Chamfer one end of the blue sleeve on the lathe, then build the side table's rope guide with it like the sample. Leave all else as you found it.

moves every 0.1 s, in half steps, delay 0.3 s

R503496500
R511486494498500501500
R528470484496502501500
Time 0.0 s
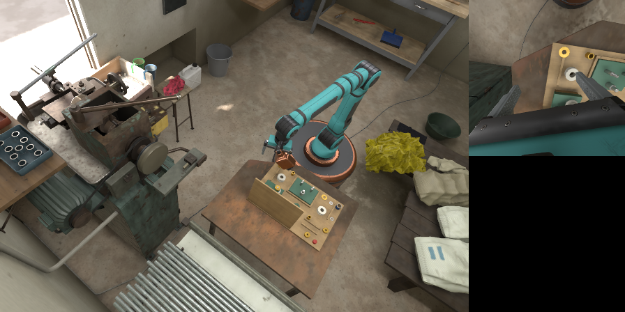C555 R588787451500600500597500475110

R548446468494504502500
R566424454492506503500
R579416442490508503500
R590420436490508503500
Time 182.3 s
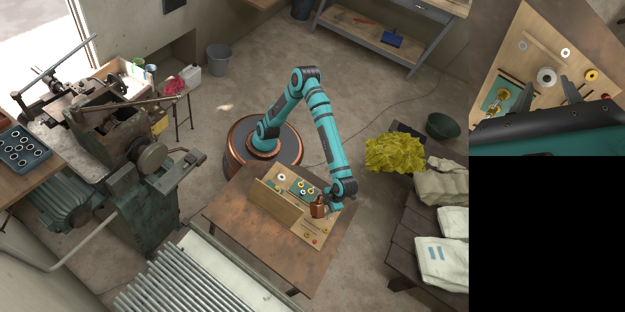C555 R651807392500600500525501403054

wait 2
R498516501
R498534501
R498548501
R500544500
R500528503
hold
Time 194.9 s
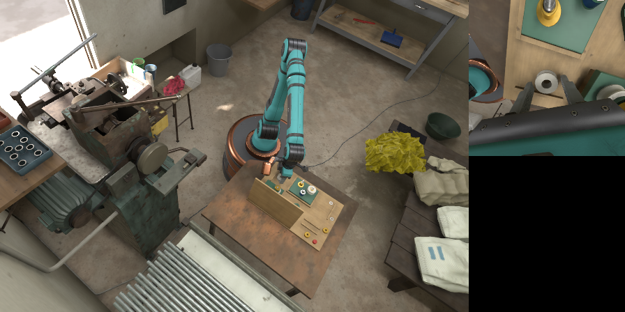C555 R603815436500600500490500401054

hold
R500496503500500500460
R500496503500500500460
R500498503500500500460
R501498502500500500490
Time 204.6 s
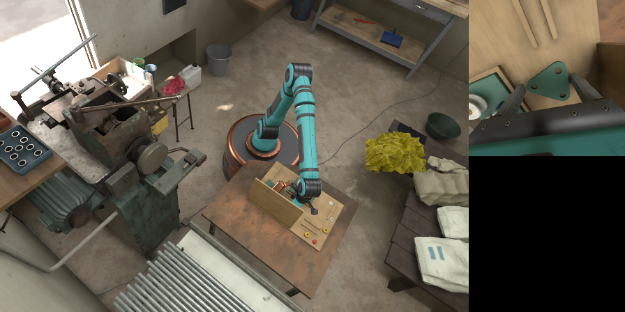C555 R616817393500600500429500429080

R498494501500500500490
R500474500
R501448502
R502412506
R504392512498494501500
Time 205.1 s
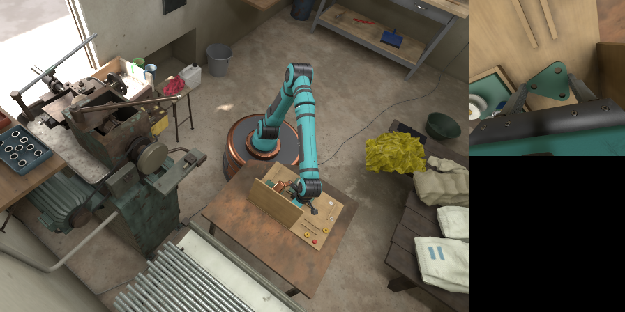C555 R616817393500600500429500429079

R514404525500482500500
R526434538500468500500
R532466548500458500500
R535486552500456500500
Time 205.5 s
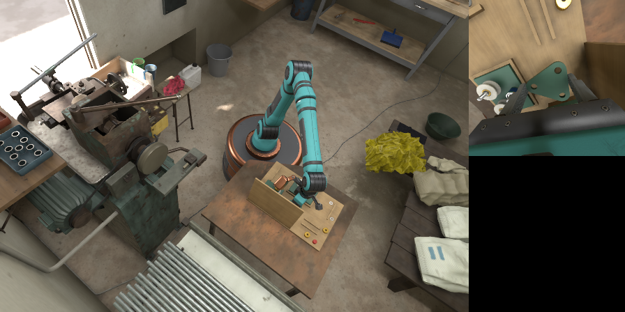C555 R617802394499600500431499428079

R536494553499456498500
R536498553499456498500
R536498553500454500500
R537498552500454500500
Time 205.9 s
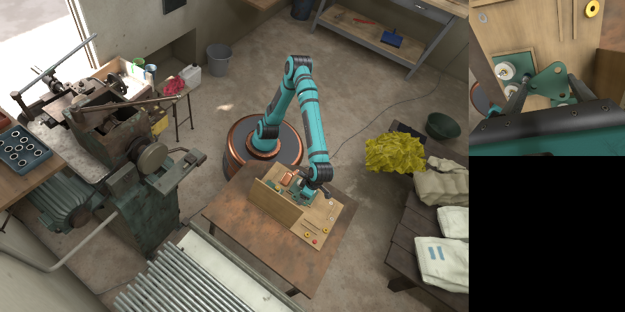C555 R622796402499600500451500413079

R535498552500456500500
R533496550500458500500
R529498544500464500500
R524498534500468500500
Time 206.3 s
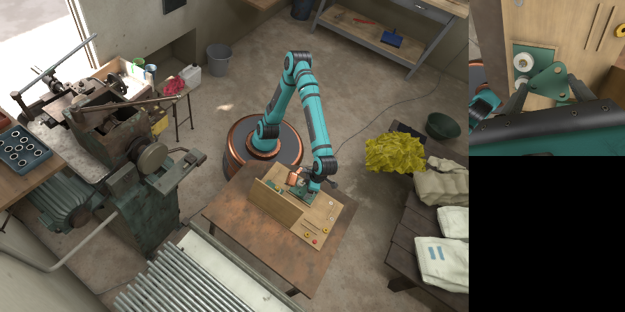C555 R630797412500600500481500402079

R514498522500456500500
R506498511500436500500
R501498504499408498500
R500498503499386498500
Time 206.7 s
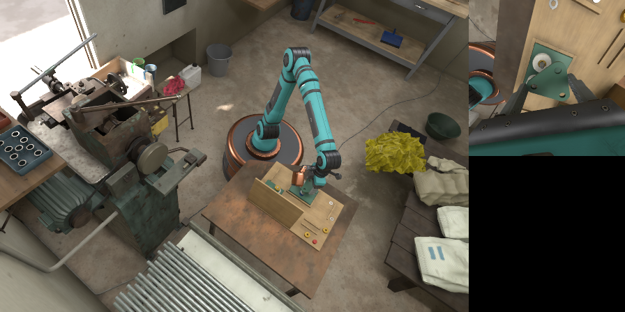C555 R634797418499600500500500400079

R500498503499374498500
R500498503500368500500
R500498503500368500500
R500498503500366500500
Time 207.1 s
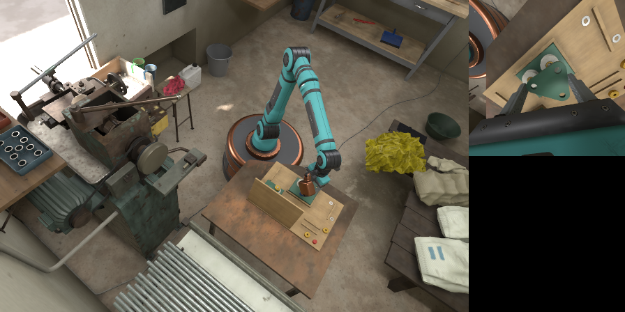C555 R635797418500600500556500417079

R500498503499366498500
R500498503499366498500
R500498503499368498500
R500498503500368500500
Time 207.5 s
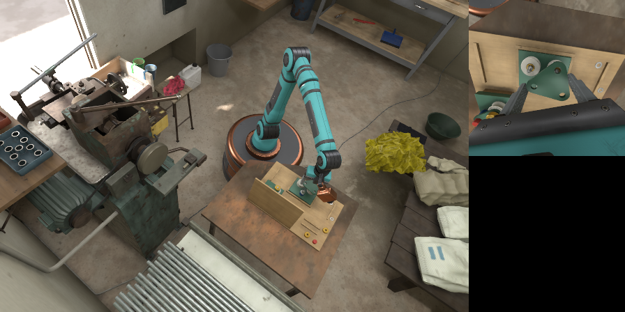C555 R635798418500600500599500485079

R498500501500366500500
R498500501502366499500
R500500503502366499500
R500498503500366500500
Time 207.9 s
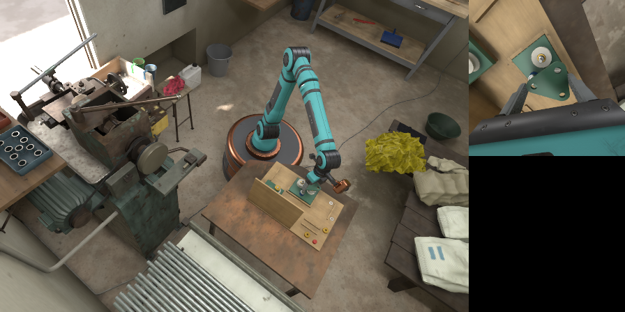C555 R635798418500600500578500563079

R500498503500366500500
R500498503500368500500
R500500503501368502500
R500500503501366502500
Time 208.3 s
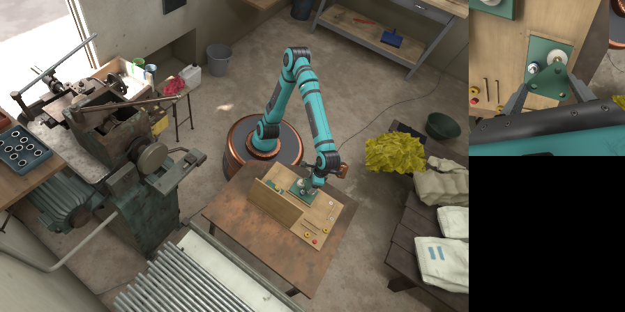C555 R635799418500600500505500600079

R498498501500366500500
R498498501500370500500
R500498503500386500500
R500498503498408501500
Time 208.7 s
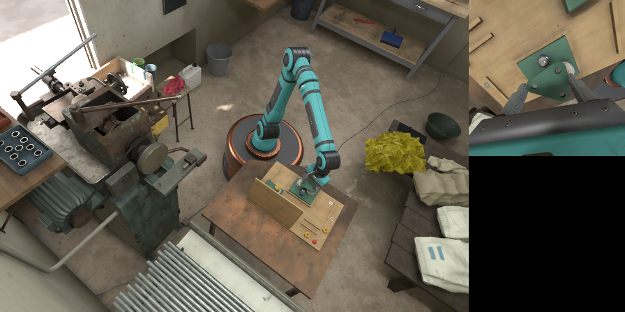C555 R635799418500600500430500571079

R500498503498444501500
hold
hold
hold
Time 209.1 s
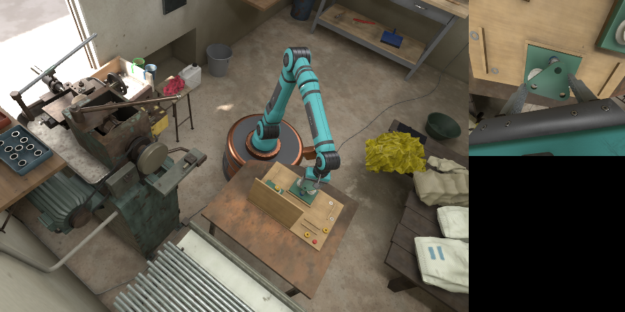C555 R635799418500600500401500512079

R500496503500500500500
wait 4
R500502503501498502500
R498508501
R498516501
R500520503
R500514503
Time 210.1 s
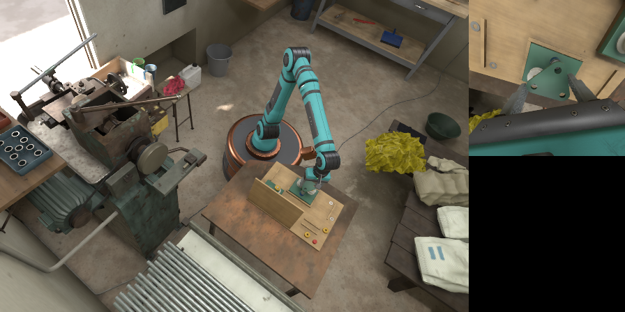C555 R634800418500600500400500505079

hold
hold
hold
R500506503
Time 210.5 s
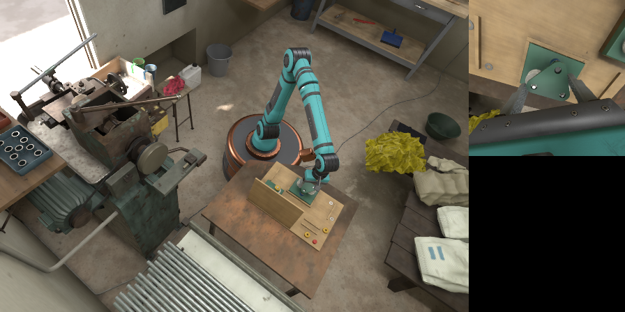C555 R634803418499600501400499505079

R500516503
R500514503
R500506503
hold
hold
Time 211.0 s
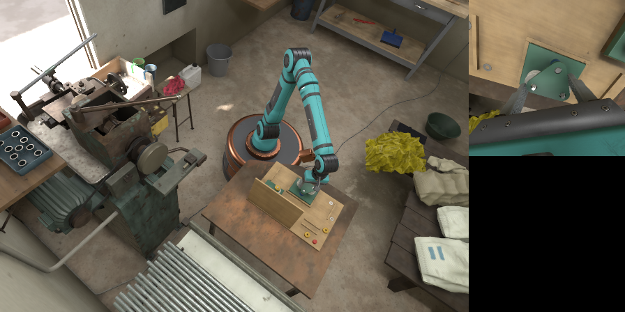C555 R634805418499600501400499505079

hold
R500498503
R500500503
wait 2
R500498503500500500510
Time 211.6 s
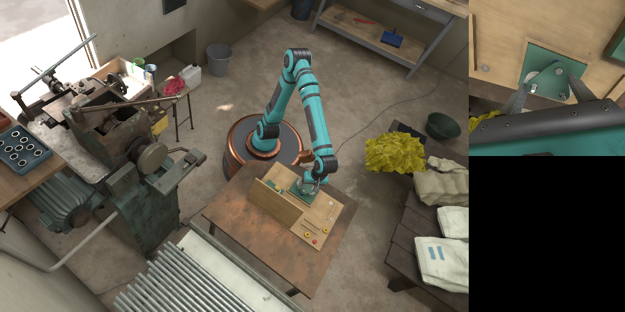C555 R634806418499600501400499505079

R500498503500500500508
hold
hold
R498496501500502500500
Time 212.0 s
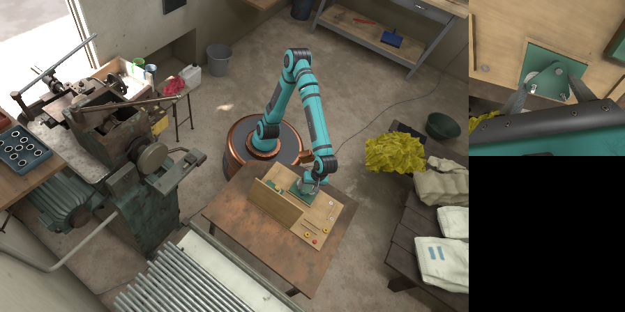C555 R634807418499600501400499505089

R498486501500508500500
R501476502500518500500
R504464502500528500500
R507458500498538501500
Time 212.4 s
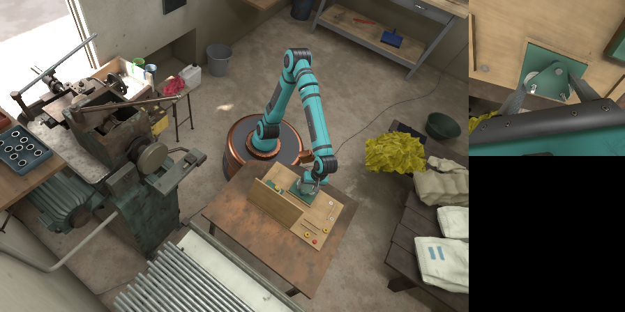C555 R634807418499600501400499506087

R513466497499544498500
R521478494499546498500
R527490492500546500500
R530494490500544500500
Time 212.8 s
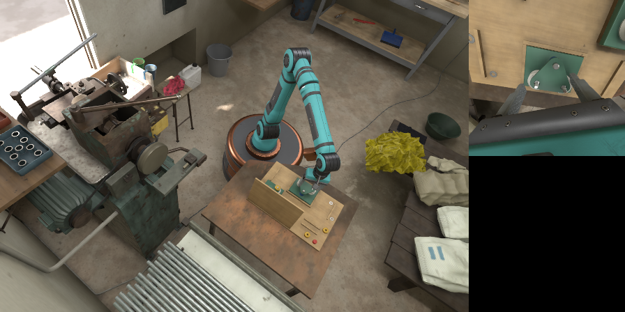C555 R635801418499600501403499524087

R530496490500544500500
R530498490499544498500
R533498490500546500500
R533498490500546500500
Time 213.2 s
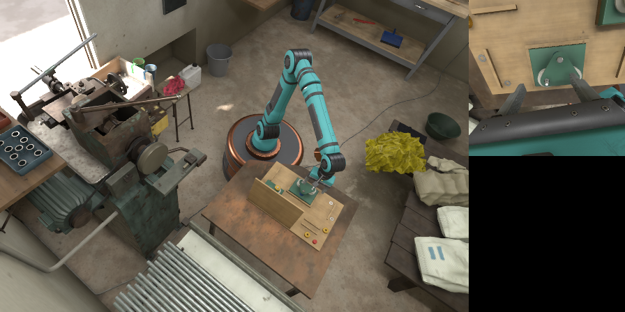C555 R640799416499600501414499550087

R531498488500546500500
R530496490499544498500
R530496490499544498500
R531496491499544498500
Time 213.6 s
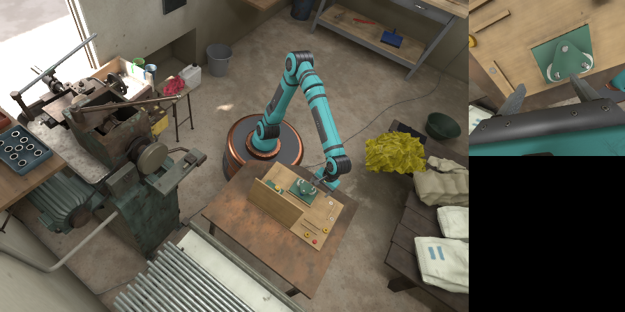C555 R646799414499600501431499573087

R530498490500546500500
R530498490500546500500
R531498488500544500500
R533498490499544498500
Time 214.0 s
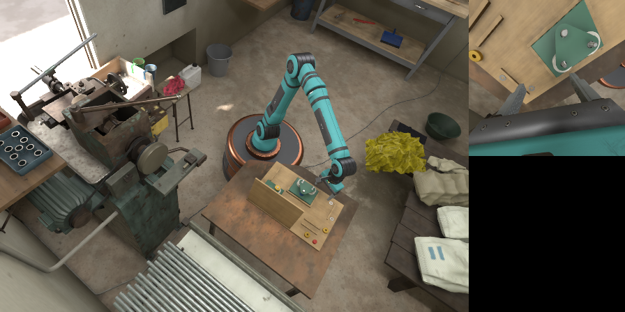C555 R651799412500600501454499589087

R533498490499544498500
R530498490499546498500
R530500490500546500500
R530502490500546500500
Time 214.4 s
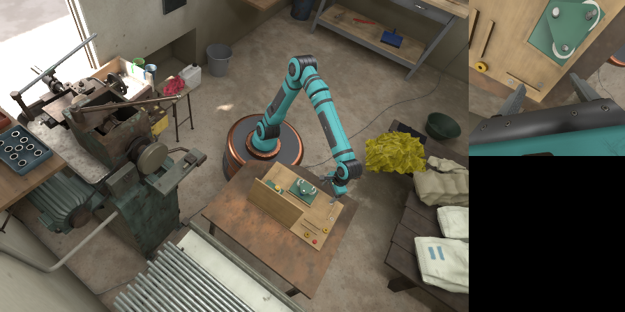C555 R658799409500600501485499599087

R531504491498544501500
R528510491497544500500
R527524492499544498500
R522538493499542498500
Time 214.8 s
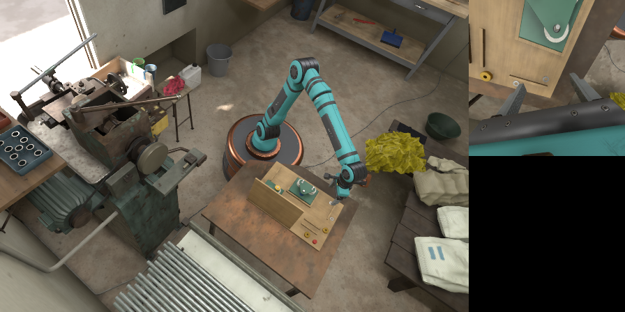C555 R663800407500600501514499599087

R515552496500534500500
R507554500500524500500
R501540502
hold
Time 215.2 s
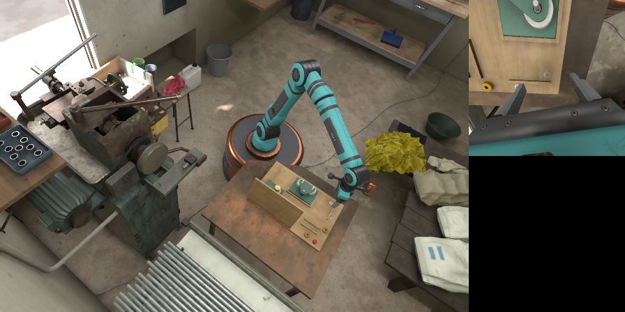C555 R667805405500600500537499593087

hold
hold
hold
R500498503
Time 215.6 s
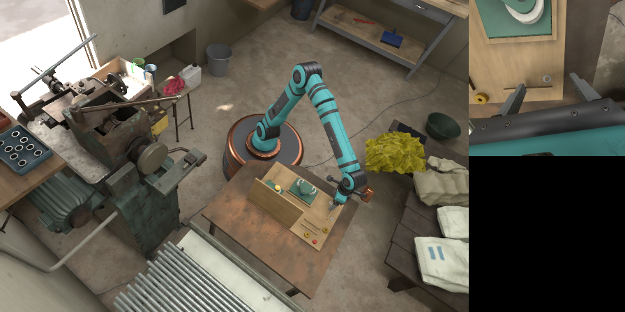C555 R667812405500600501544499590087

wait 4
R500496503500500500460
R500496503500500500460
R500496503500500500460
R500496503498500501463
hold
hold
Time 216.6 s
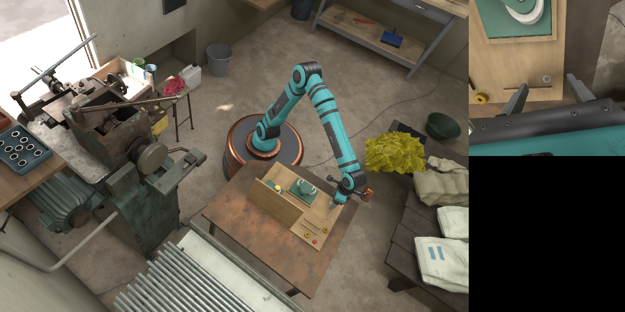C555 R667812405500600501543499590066

hold
hold
R501504502
R501514502
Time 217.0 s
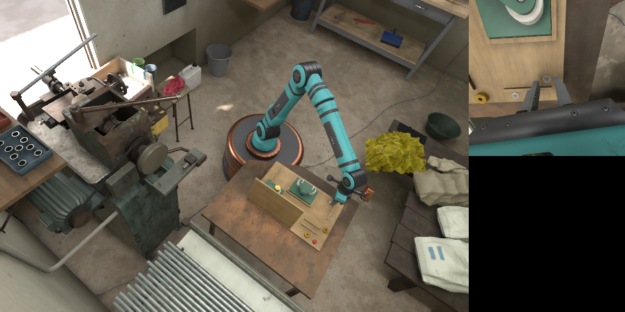C555 R667812405500600500543500590029

R501524502
R498526501
R500520503
R500510503
R500502503
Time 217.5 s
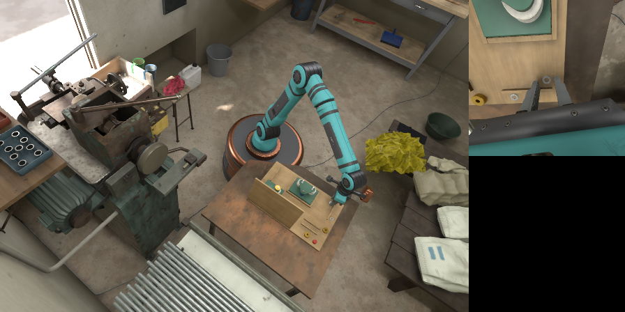C555 R668814405500600500543500590029

hold
hold
R500502503500500500486
hold
hold
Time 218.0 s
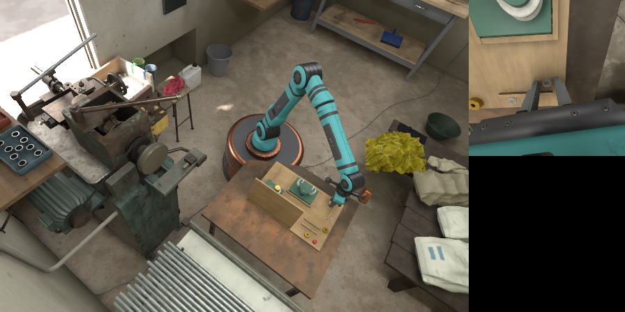C555 R668817405500600500543500590029

hold
R500490503
R500472503500500500496
R498440501
R497410502
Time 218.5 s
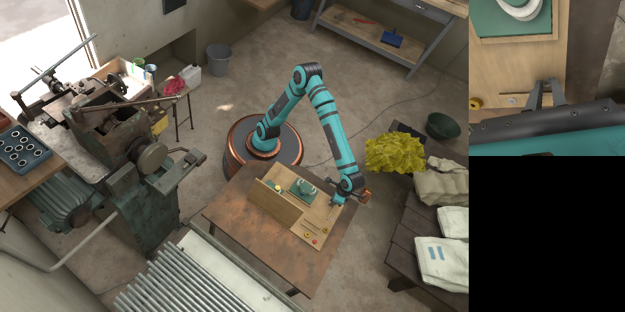C555 R668817405500600500543500590018

R483400511
R460406526
R432430540
R412460553
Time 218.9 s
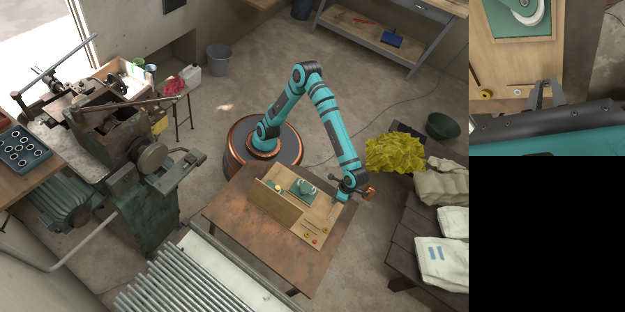C555 R667806405500600500543500590018

R400484557
R397496559
R397498559
R398498558
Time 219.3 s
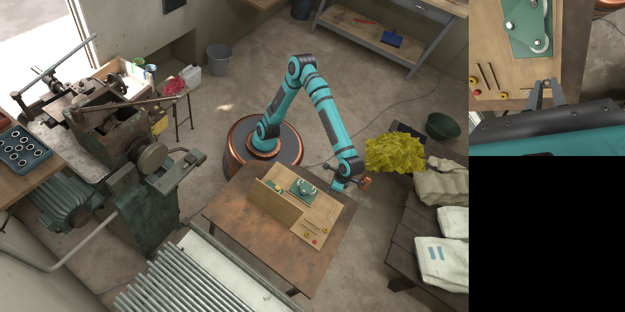C555 R655795412500600500543500590018

R411502551
R432508540
R458512525
hold
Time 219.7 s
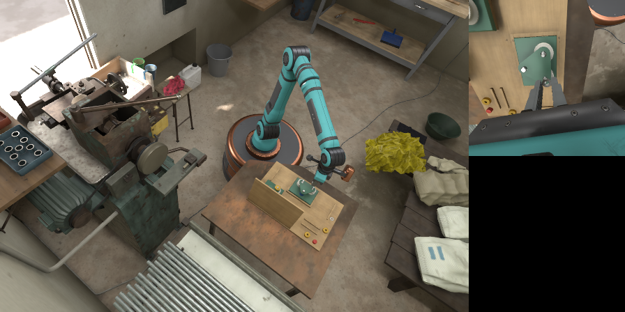C555 R635795423501600500543500590018

R494502505
hold
hold
hold
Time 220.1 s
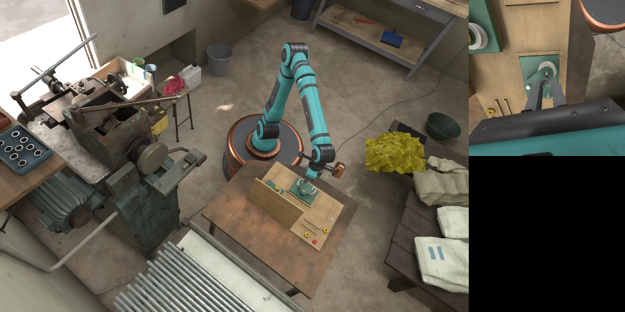C555 R630797426500600500543500590018

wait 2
R495508506
R492520509
R492524509
R496520505
R500512503
R500504503
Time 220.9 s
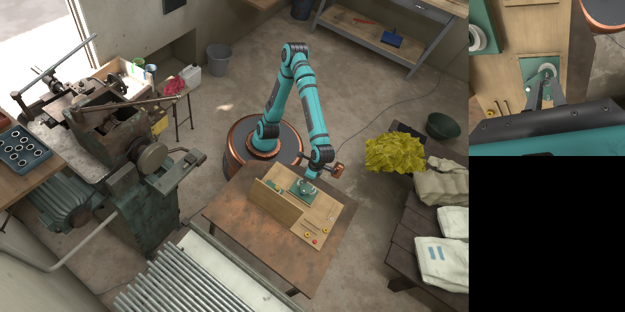C555 R629800426500600500543500590018

hold
hold
hold
R500504503
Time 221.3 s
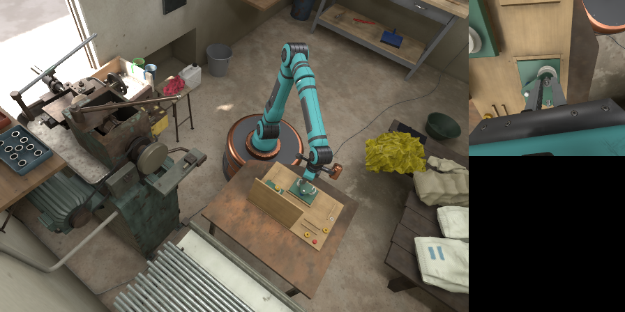C555 R629802427500600500543500590018

R500510503
R500516503
R501516502
hold
R500504503
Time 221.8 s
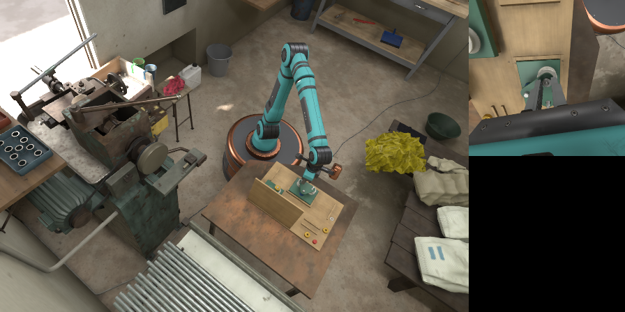C555 R629803427500600500543500590018

hold
hold
R500498503500500500511
hold
